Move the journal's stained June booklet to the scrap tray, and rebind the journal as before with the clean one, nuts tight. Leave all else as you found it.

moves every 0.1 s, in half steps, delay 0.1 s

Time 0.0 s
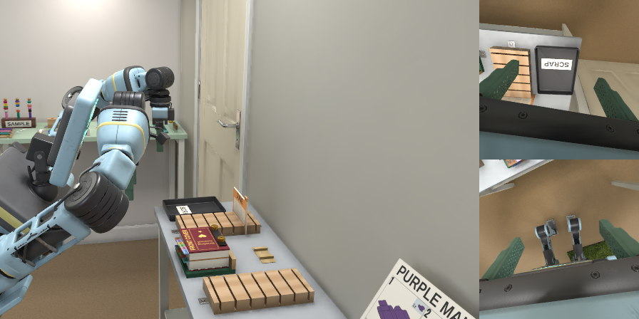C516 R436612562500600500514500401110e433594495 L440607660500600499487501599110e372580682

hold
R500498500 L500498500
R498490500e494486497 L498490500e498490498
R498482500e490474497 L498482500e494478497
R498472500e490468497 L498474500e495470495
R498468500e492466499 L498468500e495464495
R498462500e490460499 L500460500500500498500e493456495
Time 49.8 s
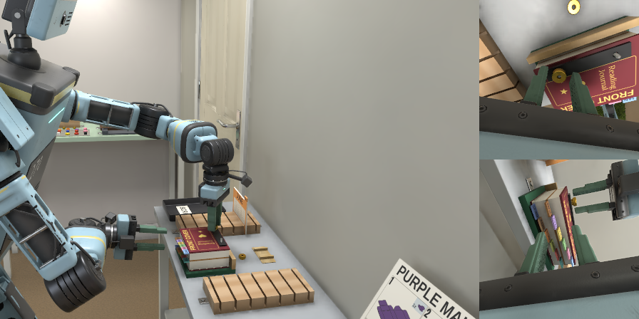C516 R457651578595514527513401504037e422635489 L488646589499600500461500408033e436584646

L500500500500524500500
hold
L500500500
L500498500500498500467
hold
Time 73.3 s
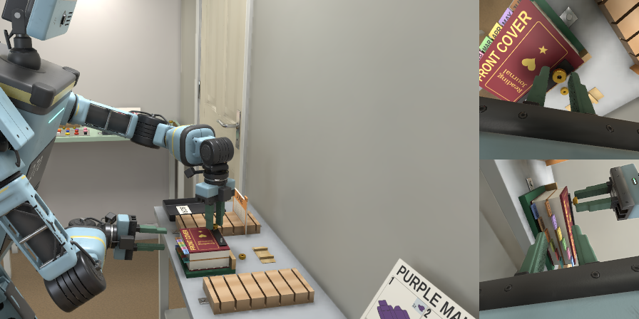C516 R457651578595514527513401504037e422635489 L488645589500600500573500568029e434592644

L500500500500610500500e505480505
L500498500500608500500
L500500500500608502500
L500500500498610502500
L500500500498610500500
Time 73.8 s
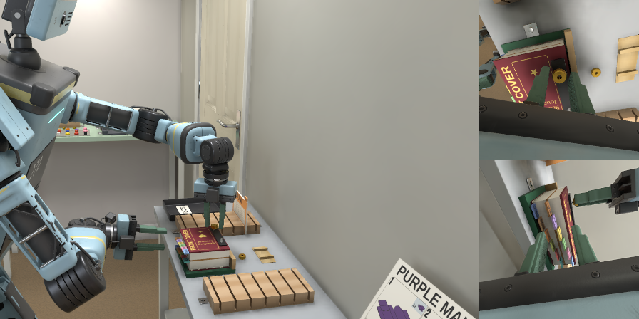C516 R457651578595514527513401504037e422635489 L488645589499600500596501473029e435588645

L500500500500610500500e504484502
L500500500500610500500
L500500500500602500500
L500502500500564500500
hold
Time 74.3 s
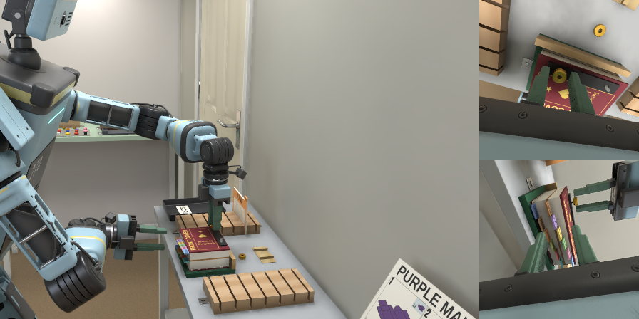C516 R457651578595514527513401504037e422635489 L488645589499600500532501405029e436585646

hold
hold
L500498500500488500471
L500500500500472500500
L500500500500440500500
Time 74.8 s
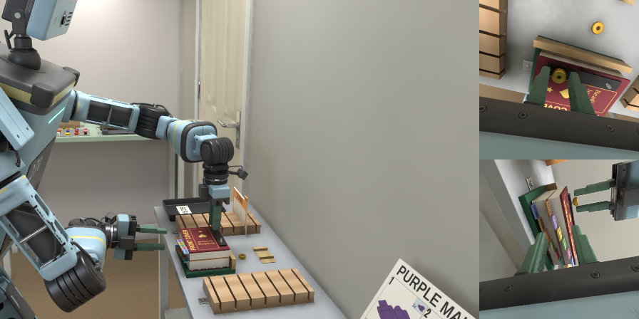C516 R457651578595514527513401504037e422635489 L488645589500600500534500406020e436585646

L500500500500408500500e498504500
L500500500500394500500
L500500500500392500500
L500500500500392500500
L500500500502392500500
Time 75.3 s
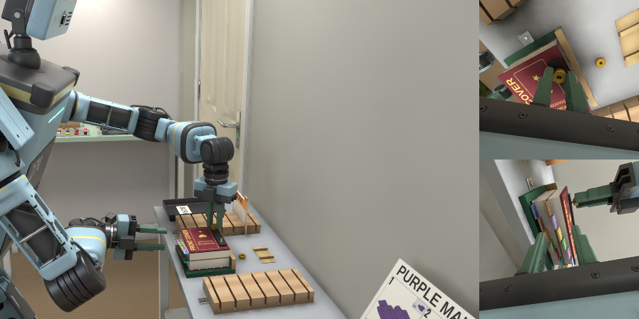C516 R457651578595514527513401504037e422635489 L488645589499600500594500466019e435587645

L500500500502392500500e498510498
L500500500500392500500
L500500500500392500500
L500500500500392500500
L500500500500392500500e497512496
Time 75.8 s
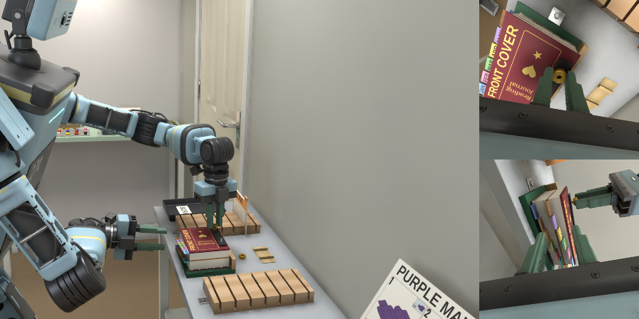C516 R457651578595514527513401504037e422635489 L488645589499600500585501553019e434591645

L500500500502392500500
L500500500502392500500
L500500500502392500500
L500500500500390498500e497514496
L500500500500390498500
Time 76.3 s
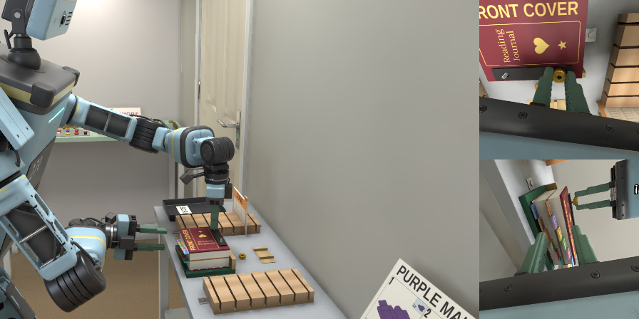C516 R457651578595514527513401504037e422635489 L488645589499600500489500599019e433595643

L500500500500392500500
L500500500502392500500
L500500500502392500500
L500500500500392500500e495516491
L500500500500392500500
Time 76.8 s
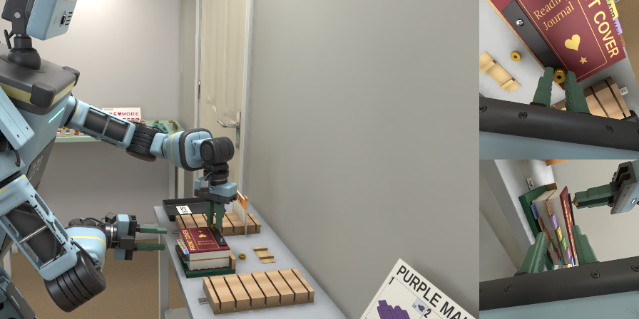C516 R457651578595514527513401504037e422635489 L488645589499600500410499543019e432600641

L500500498500392500500
L500502500502392500500
L500498500502400498500
L500496500500438498500e497508494
L500492500500478500500
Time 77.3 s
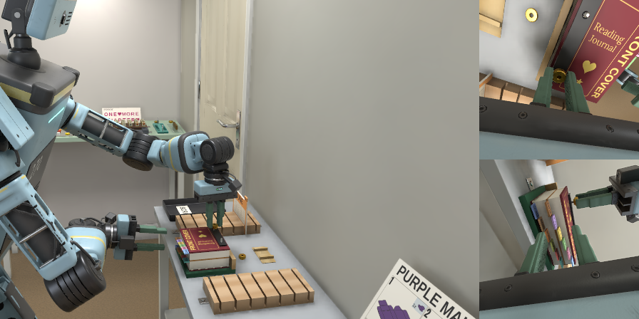C516 R457651578595514527513401504037e422635489 L488645589499600500412499452019e430606637

L500494500500496500500
hold
L500500500
hold
L500496500
R506500503 L502486500
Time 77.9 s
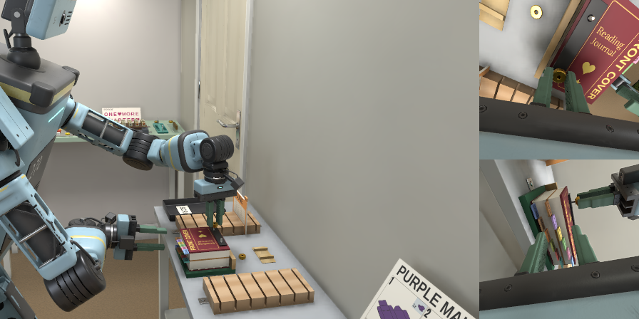C516 R457651578595514527513401504037e422634489 L488644589500600500415500448019e430606637

R511500505 L510476503500502500500
R515500506 L541480509500516500500
R517502506 L571494515500532500500
R519502506 L577524516500538500500
R517500506 L565554516500538500500
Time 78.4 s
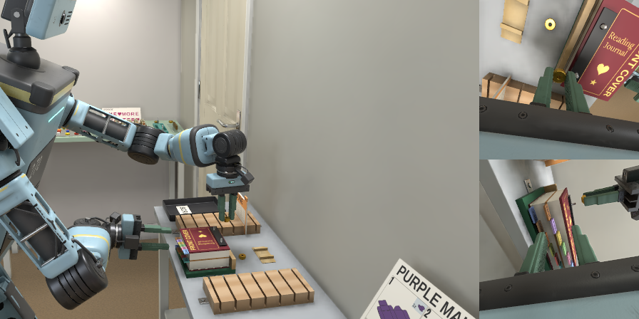C516 R460651580595514527513401504037e423634490 L499641591499600500408499462019e434600634

R515500506 L537580511500540498500
R514500504e512494503 L512588503500540498500
L500578500500540498500
R502500500 L500554500500536498500
L500534500500522500500
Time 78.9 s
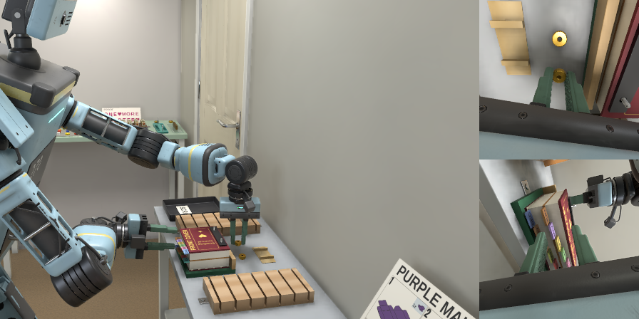C516 R463651581595514527513401504037e425633491 L505660592500600500400500498019e436601627

L498520500500508500513
L498510500
hold
hold
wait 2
R508500503 L500488500
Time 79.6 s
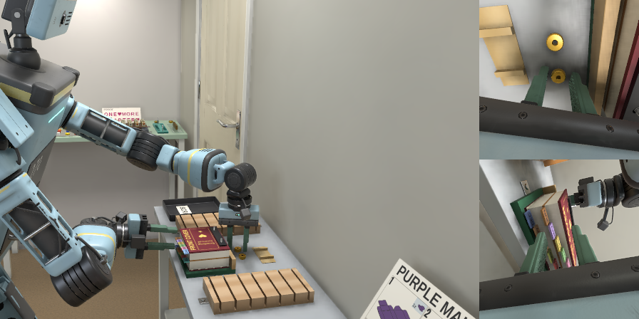C516 R463651581595514527513401504037e425633491 L505664592500600500400500504032e435603626

R517500506500500502500 L502470500e507484511
R519496506500500504500 L502446500
R514490504497500506500 L498426502500502500500
R508484501497500510500 L487416506500516502500
R504480500497500512500 L476416517500530502500
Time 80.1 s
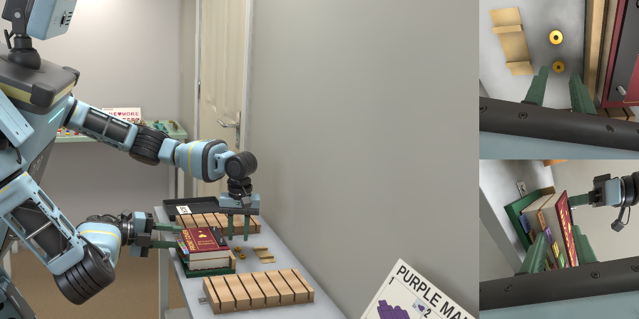C516 R467650582595517527516401504037e426632492 L505653592500600500400500505032e437599629

R502480500497500510500 L456438533500538502500
R502484502497500508500 L438462547500540500500
R508492503 L427486555498538502500e455506589
R514498504 L422496557498538502500
R518502504 L425502553500540502500
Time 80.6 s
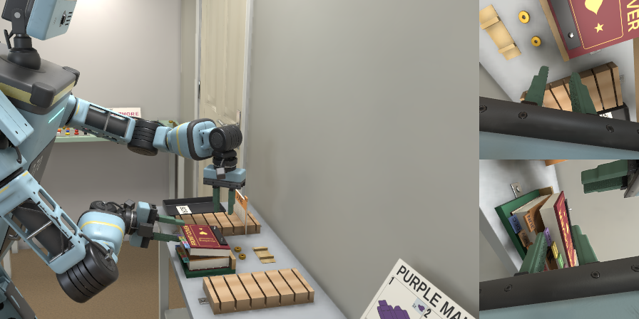C516 R468646582593525526524403507037e428631492 L492639602500600500407500537032e430597647

R520502504500500498491 L432502548500540502500
R520504504503500494500 L449502536500538502500
R520506504503500490500 L467502524500536502500
R518506504503500492500 L485502510500522502500
R516504502501500494500
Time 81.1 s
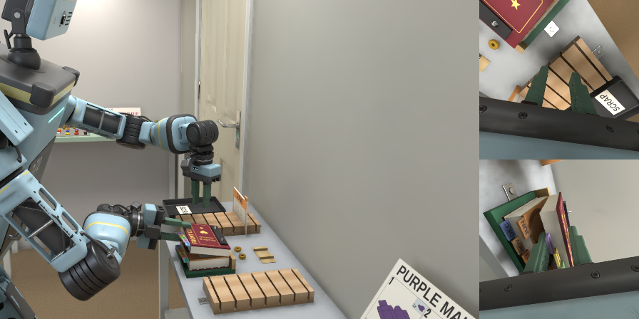C516 R473647583594521526520402506028e429630492 L477639613500600500426500568032e418597663

R510502501500500496500
R502500500500500498472 L500500500500500500500
R498500500
R496500500
hold
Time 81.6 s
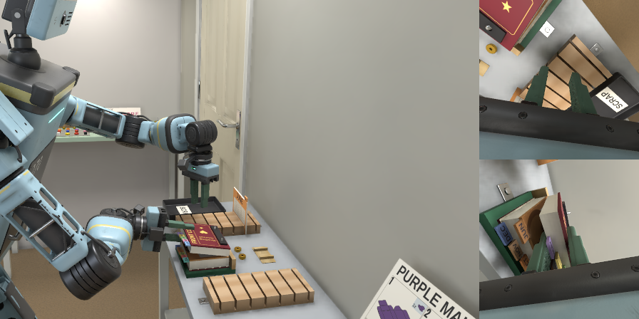C516 R475648584595518526518402505023e429630493 L476639614499600500429500570032e418597663

R498500500
hold
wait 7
R498494500
R498486500e510492499
R500478500
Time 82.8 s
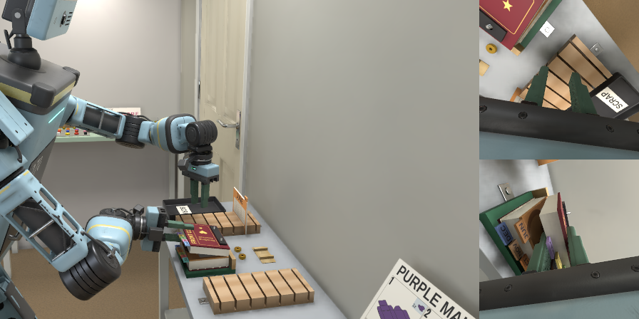C516 R474647584595519526518402505023e429630493 L476639614499600500428500570032e418597663

R498470502
R498468500
R500470500
R502472500
R500472498
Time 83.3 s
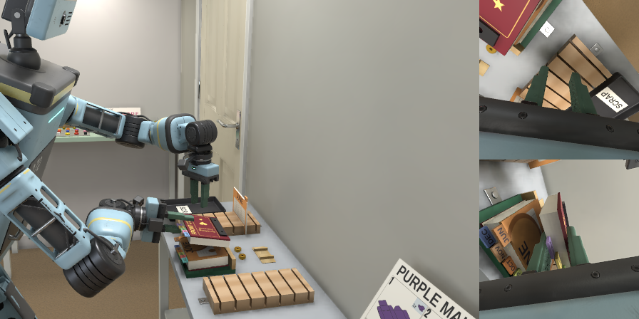C516 R474640584595519527518402505023e431628493 L476639614499600500428500570032e418597663

R501468492500500498500
R504466480500500496500 L498500498500502500503
R510480453501500494500 L494500487500506500500
R513496429503500492500e511492429 L486502470500512500500
R514504417503500490500e508490416 L472502446500522500500
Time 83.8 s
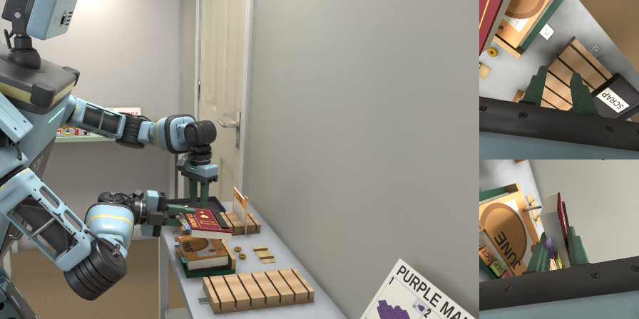C516 R476634576595516527516401504023e433627488 L475639612499600500431500572035e418597663

R514504417501500490500e502490418 L461502427500532500500e517506480
R514504419501500490500e496488419 L456502418500538500500e525492479
R514504419503500490500e494484419 L458504416500538500500e528492473
R514504417503500490500e490482420 L463514429500536500500e520504470
R514504419501500490500e487480424 L470524446500534500500e511514475
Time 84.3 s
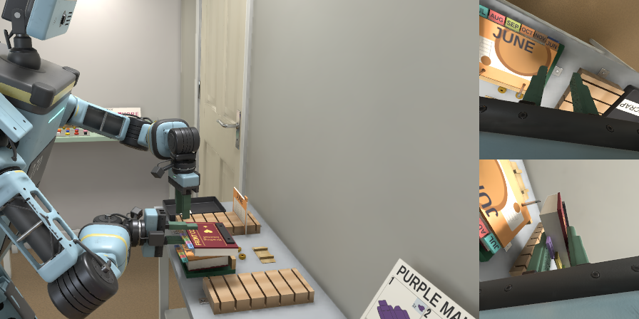C516 R479635554596508528508400502023e433623465 L465640592500600500456500590035e423597658

R513504425501502490500e486478432 L483528472500528500500
R512504435501502492500e487480442 L495526491500518500500
R508502453501500494500 L500516500498508500500
R506500470500500496500
R502498486
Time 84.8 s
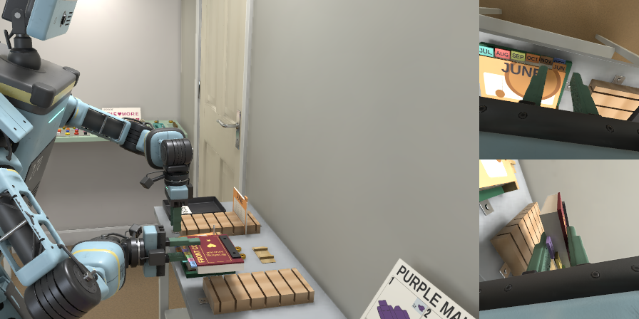C516 R482636538596501528501400501023e430618448 L462646587500600500473500596035e424600654

hold
R500500500500500498500
hold
R500498500
hold
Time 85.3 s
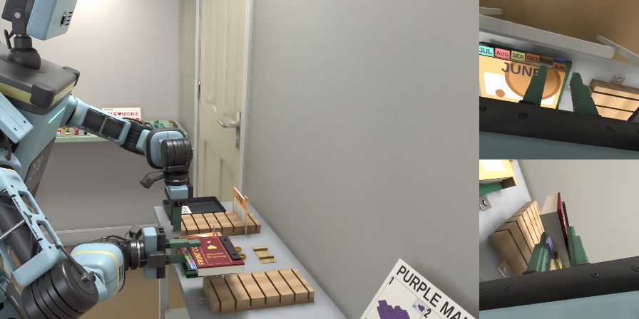C516 R483637536596501527501400500023e429618446 L462646587500600500473500596035e424600654

hold
hold
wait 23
L500510500500500498497
L498522500500500496500
L498534502501500494500
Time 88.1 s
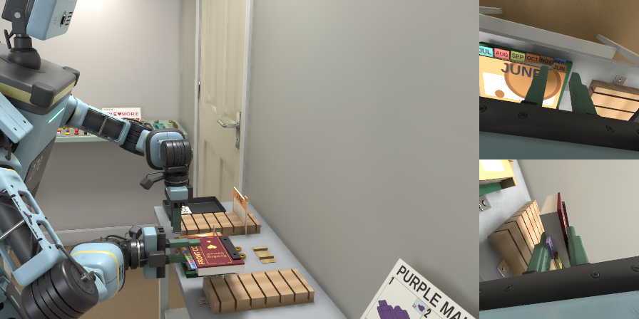C516 R483636536596501527501400500023e429618446 L462647587501600500473500596032e424601654

L500538502501500494500
L500534502
L500524502
L500512500
hold
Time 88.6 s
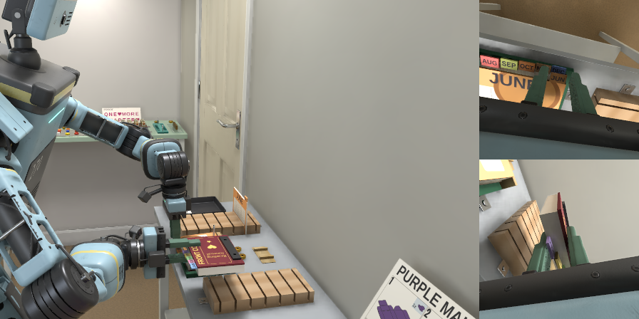C516 R483636536596501527501400500023e429618446 L462656587504600500473501596032e421604654

hold
L500498500500500500468
hold
L500500500
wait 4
L498484500
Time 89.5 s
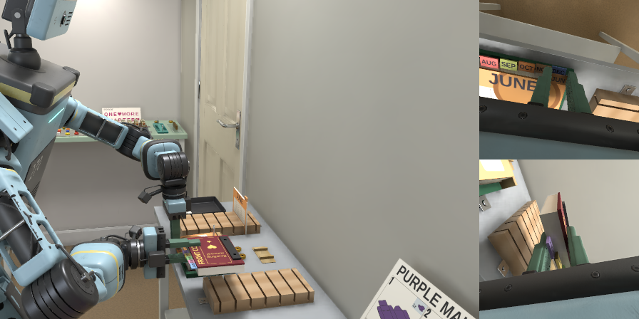C516 R482636536596501527501400500023e429618446 L462656587504600500473501596022e421604654

L498466500
L500452500500500498500
L500446502500498498500
L501452510498490498500
L501464520498480498500e496482520
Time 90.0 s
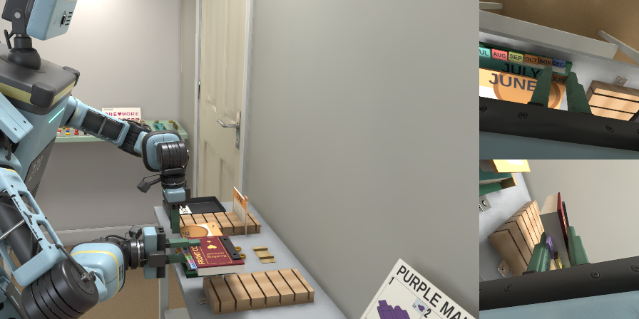C516 R483636536596501527501400500023e429618446 L461646587505600500473501596022e422601655

L502478531496470498500e487488525
L502490534496464498500e478496528
L498500536496462498500
L497502538499462496500
L495504538498462498500
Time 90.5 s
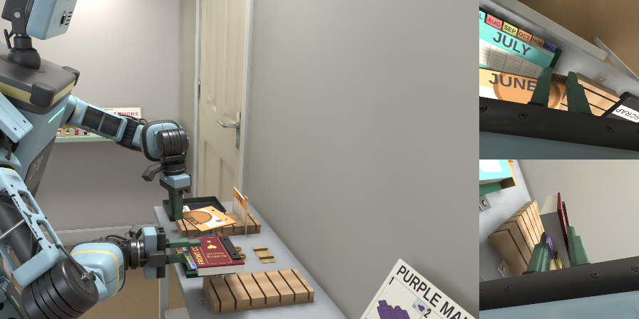C516 R483636536596501527501400500023e429618446 L462641595507600499447505585022e418599661

L495504538496462498500
L493506539496462500500
L493506541498462500500
L493506543498462502500
L492508545498462502500
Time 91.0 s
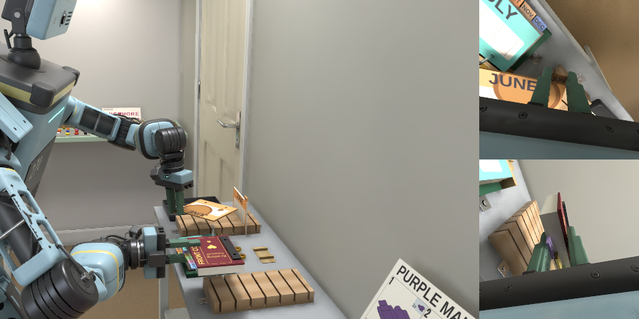C516 R482636536596501527501400500023e429618446 L460643606508600499421507560022e410600668

L492508547498462502500
L494506552498462502500
L493508554498462502500e468486528
L495508556498462504500
L497508558498462504500
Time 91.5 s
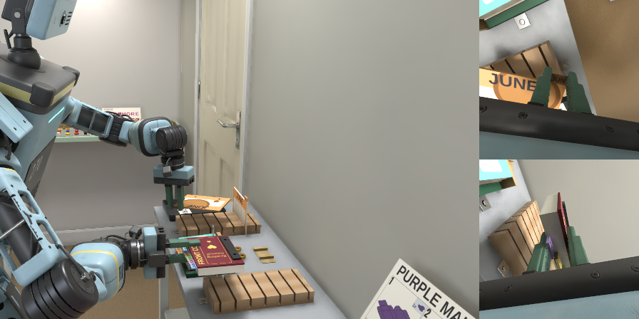C516 R482636536596501527501400500023e429618446 L458645619507600500404506528022e401599675

L496508562500462504500
L498510566500462504500
L500508568500462504500
L501512571500464504500
L503514569502466502500
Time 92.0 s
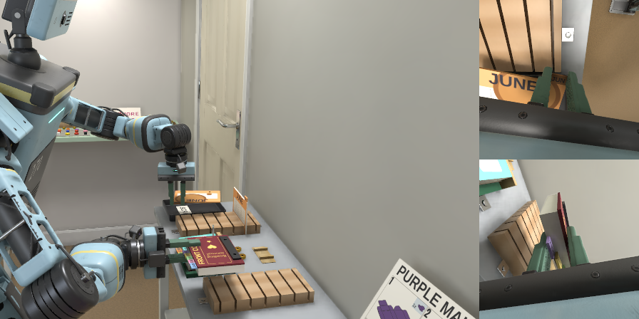C516 R483636536596501527501400500023e429618446 L458647636502600500400502492022e393595681

L503516555502474502500
L504514535502484500500
L502510516502492500500
hold
L500500500
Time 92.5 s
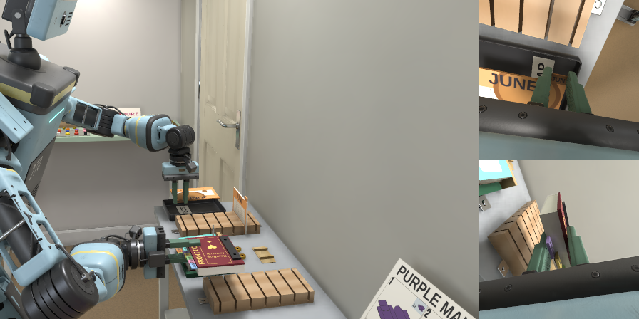C516 R483636536596501527501400500023e429618446 L459651649500600500404500471022e389594683

hold
hold
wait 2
L500512500498500500500
L502526502
L502536502
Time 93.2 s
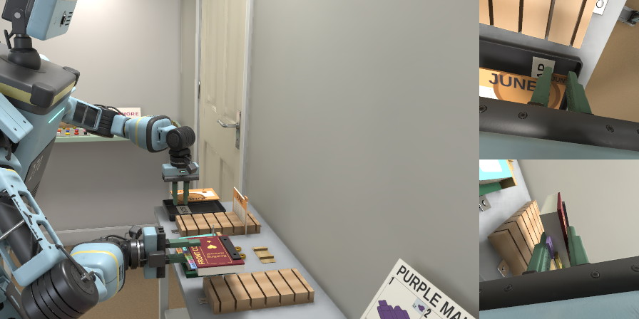C516 R482636536596501527501400500023e429618446 L459653649500600500404500471022e389594683

L502540502
L502540500
L500532502
L500522500498500500500
L500516500
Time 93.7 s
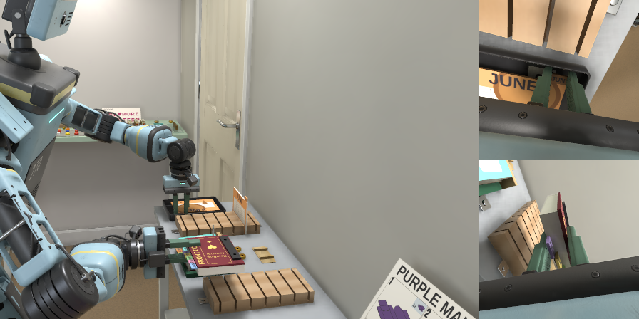C516 R483636536596501527501400500023e429618446 L459663649500600499404500471022e389598681

L500508500
hold
hold
hold
L500500500500500500510
L500500500500500500507
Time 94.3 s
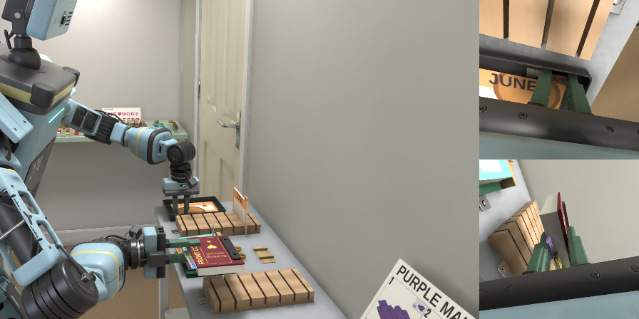C516 R483636536596501527501400500023e429618446 L459664649500600499404500471024e388599681

L500496500
L500484500e501486506
L502466500
L513442492502502498500
L531424480502502496500
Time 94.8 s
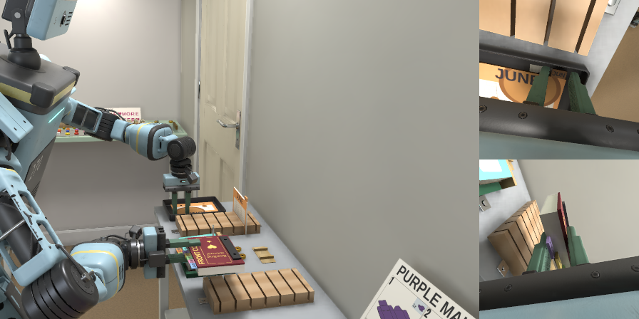C516 R483636536596501527501400500023e429618446 L460659649500600499404500471029e389597682

L552426468502502496500
L567436462504500499500
L578440459
L580442460502498500500
L580444460502496500500
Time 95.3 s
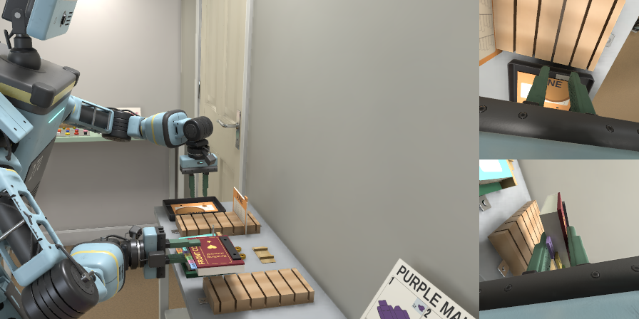C516 R483636536596501527501400500023e429618446 L476640640502600501404503472029e404596675

L582446460e582474444
L586452460500498502500e580466437
L588458461498498502500
R500500500 L586476458498500502500
L582490458498504502500
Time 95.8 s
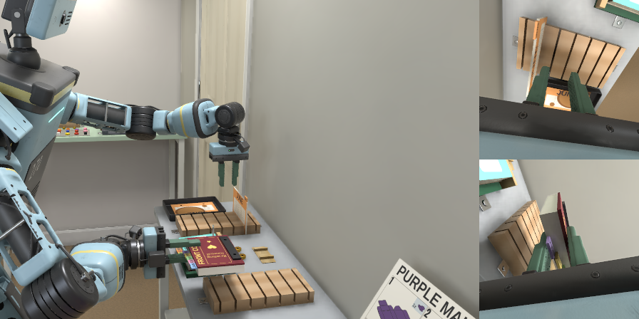C516 R483636536596501527501400500023e429618446 L499627629500600501405500470029e426589659

L563506467500506500500
L537516480500504498500
L515516494
hold
hold
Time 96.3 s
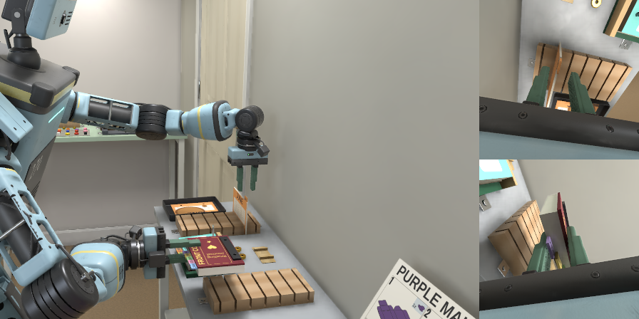C516 R483636536596501527501400500023e429618446 L510629622499600500404500473029e437584644

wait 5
L500500500
hold
L500500500500502500487
L500508498
L500518498
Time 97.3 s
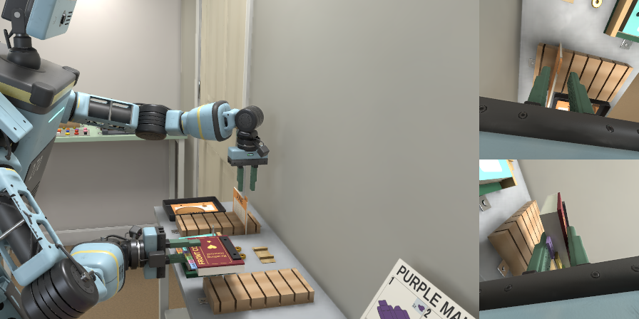C516 R483636536596501527501400500023e429618446 L510629622500600500404500473019e437585644

L500526498
L502526498
L502524500
L500520502
L498512502
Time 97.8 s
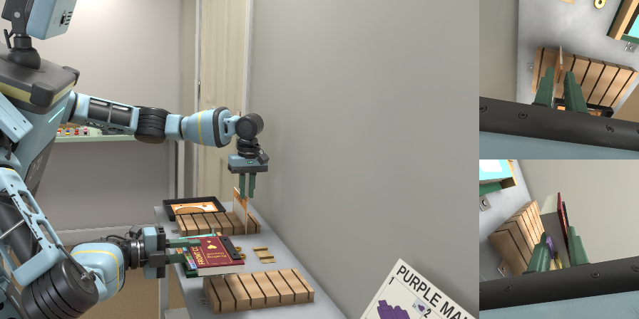C516 R483636536596501527501400500023e429618446 L511635622500600500404500474016e436587643

hold
hold
L500500500500500498484
hold
L500500500
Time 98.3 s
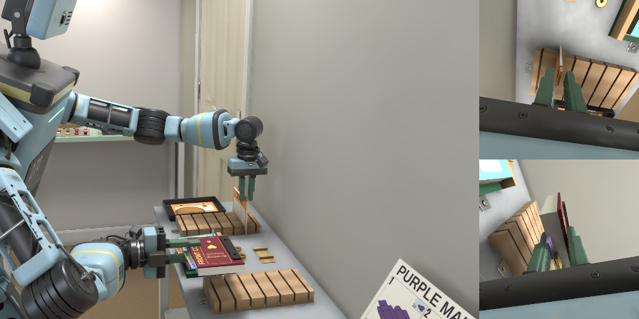C516 R483636536596501527501400500023e429618446 L511637622500600500404500474009e436588643

hold
hold
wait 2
L500482500
L500466498498500500500
L498454498498504500500
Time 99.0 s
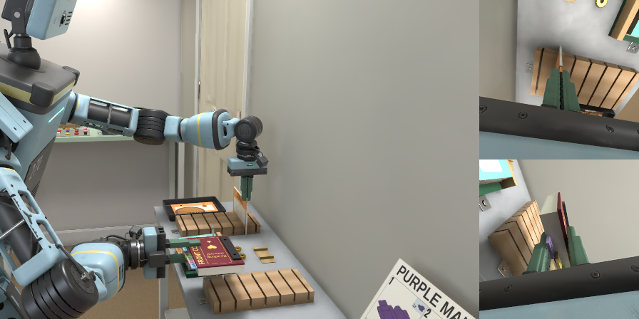C516 R483636536596501527501400500023e429618446 L510636622500600500404501474002e436588643

L495452495496510500500
L491456493494520497500e495484522
L485468488493532495500e491492527
L481480488493536495500e484502528
L481482490493536493500
